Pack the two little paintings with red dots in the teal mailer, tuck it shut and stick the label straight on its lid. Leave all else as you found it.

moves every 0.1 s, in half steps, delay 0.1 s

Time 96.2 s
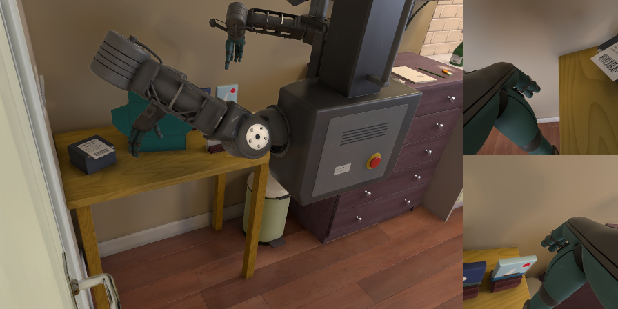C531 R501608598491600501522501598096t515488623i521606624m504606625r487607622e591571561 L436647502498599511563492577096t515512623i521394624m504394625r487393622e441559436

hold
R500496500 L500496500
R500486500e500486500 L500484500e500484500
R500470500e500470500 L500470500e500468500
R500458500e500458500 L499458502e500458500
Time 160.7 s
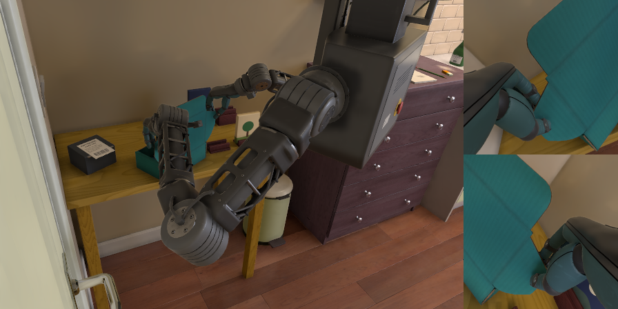C531 R487641547473596506406472520003t515537624i521556625m504553624r487551622e605626576 L447641491486596524549528417002t515462624i521444626m504447624r487451622e485617372

Ri500492497r500499500
Rm501499499 Li500510497m500501500
hold
hold
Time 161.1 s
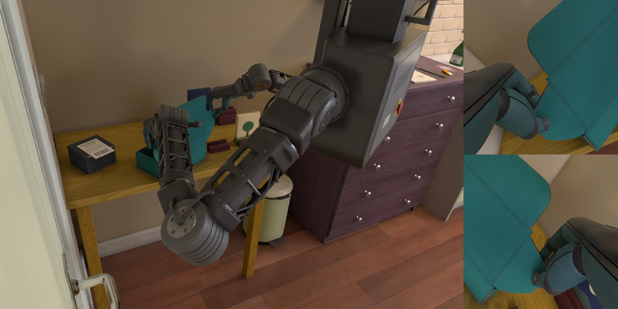C531 R487641547473596506406472520000t516539623i521556625m504552624r487550622e605626576 L447641491486596524549528417000t515460624i521444626m504448624r488451622e485617372

hold
hold
R485500507500484500500 L490502510500516500500
R472500512500468500500 L481502521500532500500
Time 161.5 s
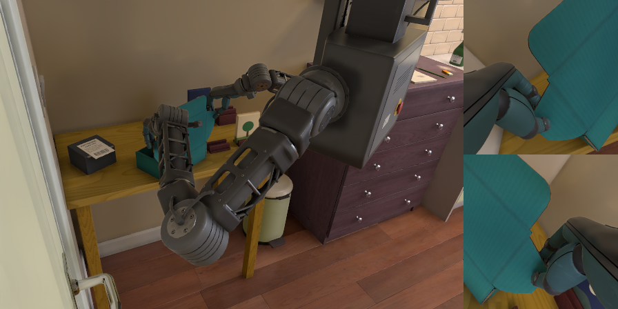C531 R487641547473596506406472519000t515539623i521555625m505552624r487550622e605626576 L447641491486596524548528417000t515461624i522445626m504448624r488451622e485617372

R465500512498462499500 L477500530500538500500
R465500505498462499500 L483502532501538498500
R465500498500462500500e471470521 L490500535501538498500
R465498490499462502500t503511497i499496499m500498500e467472516 L497500537500538500500t503488496m500502499
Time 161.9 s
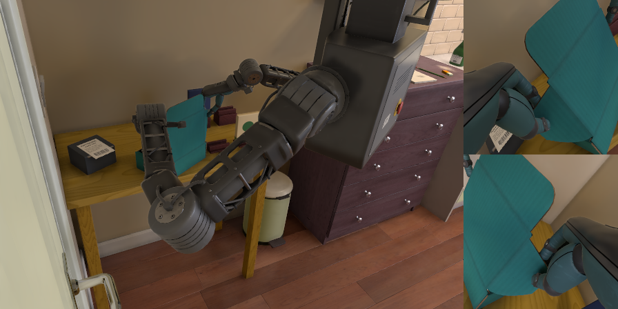C531 R480641550473596498404473493000t514538623i521553624m505552624r487550622e602620581 L442641497493596526524527407000t514461624i521447625m504447625r488451622e479613376

R467500484497462501500e464478509 L504500537502538501500i499506498m500504498
R470500479497464501500 L509500536503538499500
R474500477498464499500t505511496i500499499m500495497 L512500532501540498500t505487496i499503499m501506497
R476502481495464497500t506512496m500494496 L512500532499538494500
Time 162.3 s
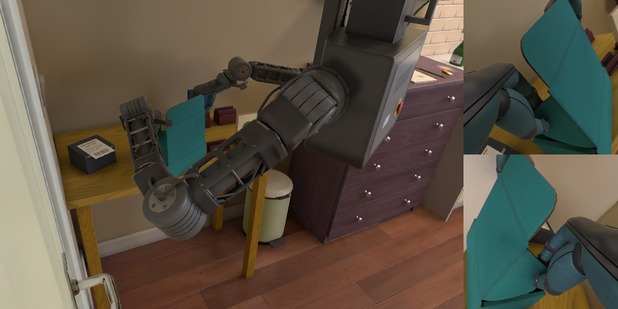C531 R473641547474596491410473467000t512538624i520551624m505555626r487550622e595615583 L443641504501596527497527404000t512462624i521451624m504445626r488451622e475614385

R474508492489472492500i500501500m500493496 L501508530495528487500t507486496i500500499m501508496
R471514504483482486500t507511497i500498500 L487514530490516479500
R469518513479494481500 L479518527488506475500t509486495i500499500
R471522517479502478500 L473522525487498474500t509486496i500503499m500508496
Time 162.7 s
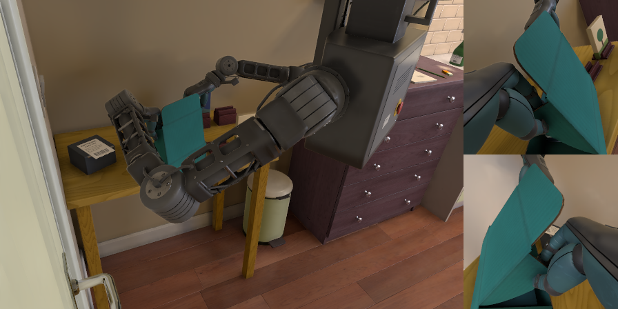C531 R468643546484596478415476453001t512537624i520550624m504555626r487550622e585613582 L442643510516596521483524404001t511463624i521451624m505444626r488451622e471616398

R474526521478506475500 L472528522483494471500
R475530522478506472500t509512496i500499499 L472530519482494470500
R480530522477506474500 L473532515483496471500t510486495
R485530521478504475500 L473532511485496473500
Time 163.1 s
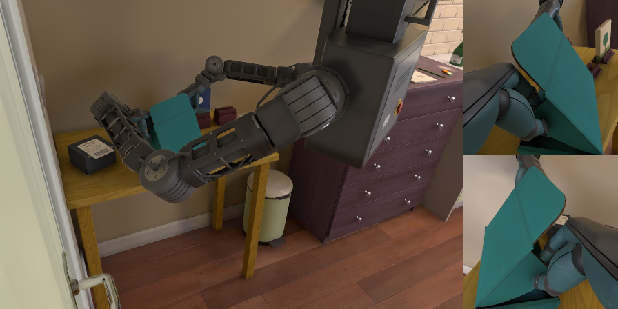C531 R463648550501593463410485459001t513537624i520550623m504556626r487550622e575612577 L437648513536593510489515402000t512463624i521452624m505444626r488451622e468615412

R488530521480504476500 L475534507485496473500
R490528518480502479500 L479530505485496475500
R497518515487502486500 L489520505490498486500
Rt507509498i500496499m500492496 L496512502
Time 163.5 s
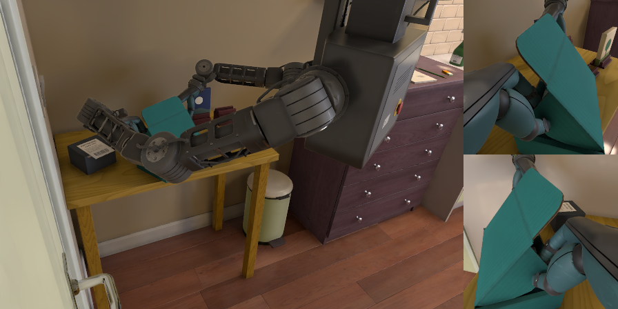C531 R461653553514584448408493462000t514539623i521552624m504557626r487550622e564610572 L432653513553585502493507400000t515462624i521450624m505444626r488451622e466611426

Lt507488497i499505498m499508495
hold
R504506505t506507498i499497499 Lt505491498i500504499m500507497
Rt505505498i499499499m500492496 Lt502497499i500501500m501502499
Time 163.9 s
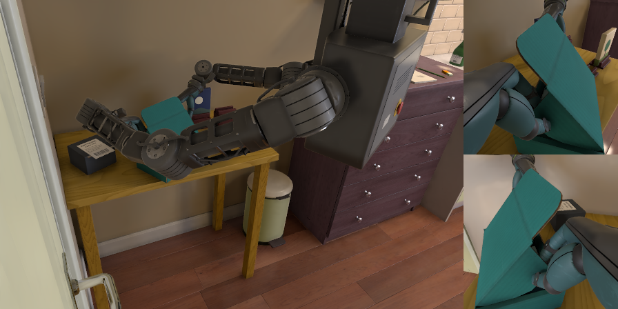C531 R461654553515584448408493463000t514539624i521552624m504558626r487550622e562610571 L432654514554584501493506400000t515462624i520450624m504444626r488451622e466610428

Rt505504499m500493497 L500508500500498500500t500501499i500499500m501499500r500499500
Rt504503499i501500500 L500508500t500503500i500497500m501497500r500496500
Rt504502499m500494497 Lt500505500i500495500m500495500r500494500
Lt500518500i500483500m500487499r500474501
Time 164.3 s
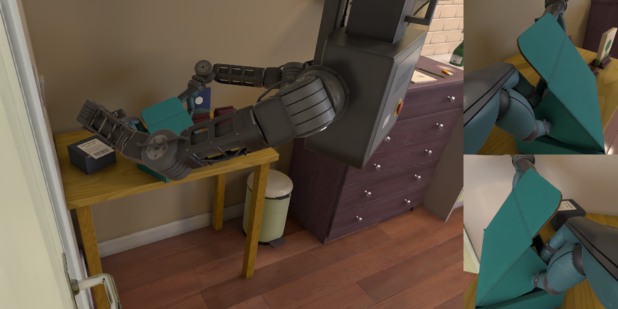C531 R461654553515584448408493463001t514539624i521553624m504557626r487550622e563610571 L432654513554584502493506400005t515465624i521448625m505442626r488449622e466611428

Rt503502500i499500500 Lt500515500i500481500m499485499r500479500
Rt503502500i499501500m500495498 Lt500510500
Li500493501m499495500r500496499
hold
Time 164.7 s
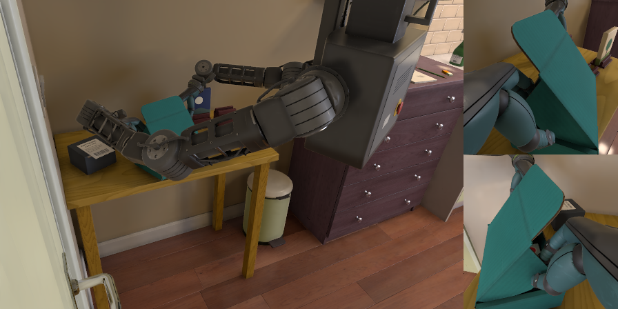C531 R461654554515584448407493463002t514538624i520553624m504557626r487550622e563610571 L432655514554584502493506400037t515479624i521429625m504427625r488427622e466611428

Rt502501500 L500500500t500503500i500496500m500497500r500496500
L493496495500496500500
L482488490501492503500t500505500i500494500m500495500r500495500
L470472498501488506500t500505500i500495500m500495500r500495500
L460458511504486508500t500505500i500495500m500495500r500495500
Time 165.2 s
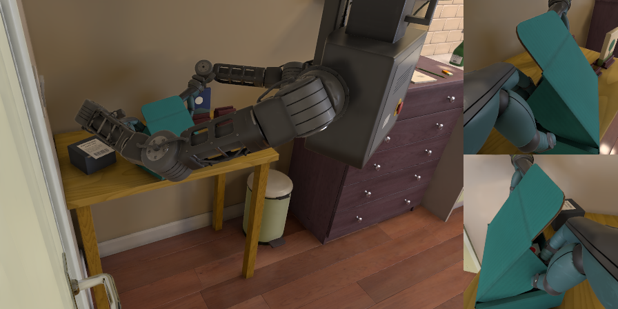C531 R461654554515584448407493463003t514537624i520553624m504556626r487550622e563610571 L430653513553585503496506400044t515483624i521424625m504423625r487423622e466611426

L464458509506486516500t500516500i500485500m500485500r500485500
L476468493506486526500t501520501i500478500m500478500r500481500
L486478481507486532500t501518500e501508425
L492484477507486532500t500510499r500489499e504506420
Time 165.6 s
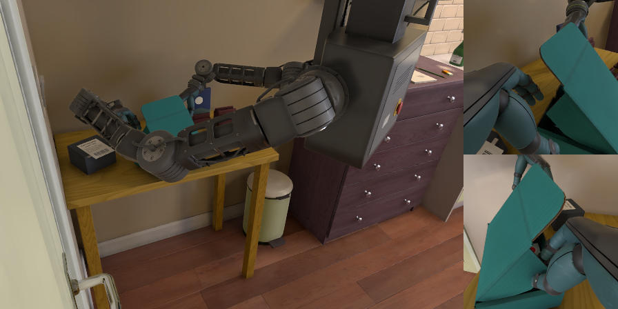C531 R461654554515584448407493463003t514537624i520553624m504556626r487550622e563610571 L423645514541590512506510401076t515498625i521407626m504407626r487408622e465609421

L492486477507486532500t500504499i500497500
L493486478509486533500i500499500r500497500
L495484479508484530500
L498482482508482527500
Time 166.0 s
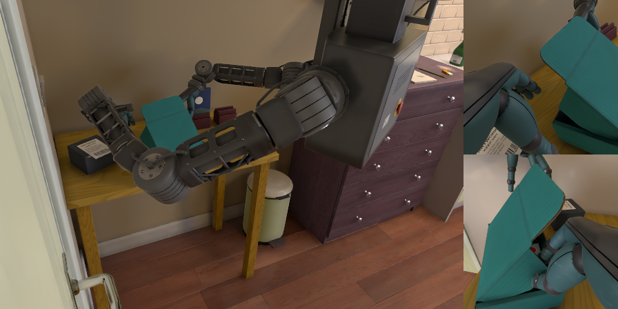C531 R461654554515584448407493463003t514537624i520553624m504556626r487550622e563610571 L420642509516597520513518403095t515508624i521397625m504398625r487397621e466610405

L502478487507478525500
L507476493506476519500
L514472497506472512500
L516468501507468507500
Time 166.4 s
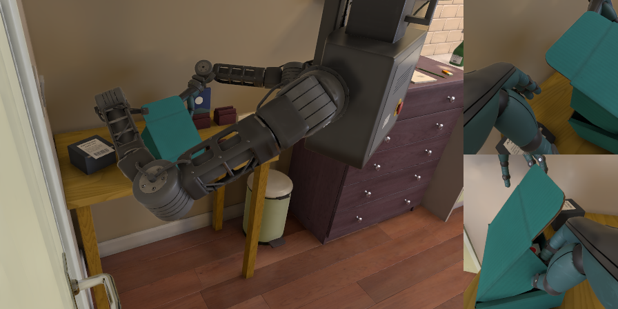C531 R461654554515584448407493463003t514537624i520553624m504556626r487550622e563610571 L419637506495596526524527407095t515508624i521398625m504398625r487397622e469610393

L519466504509464504500
L519468504508466503500
L512480504504478501500
L503492502
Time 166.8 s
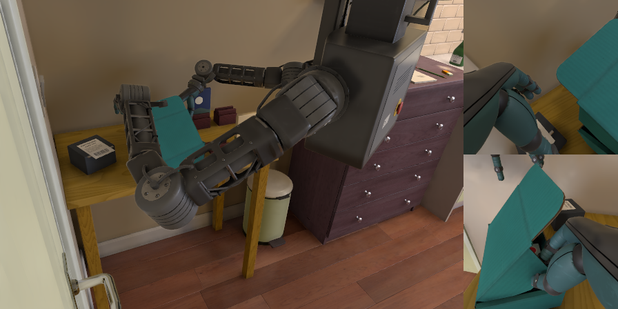C531 R461654554515584448407493463003t514537624i520553624m504556626r487550622e563610571 L423630506484594529545533417095t515508624i521398625m504398625r487397622e471611389

hold
hold
L527488531508494506500
L552480563516486511500
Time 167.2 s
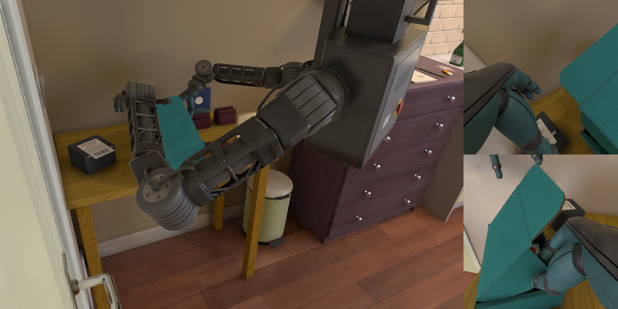C531 R461654554515584448407493463003t514537624i520553624m504556626r487550622e563610571 L423629507483594529548534419095t515508624i521398625m504398625r487397622e471611389

L561492577515484510500
L560506575508484506500
L556516573505484503500
L555522572502484504500
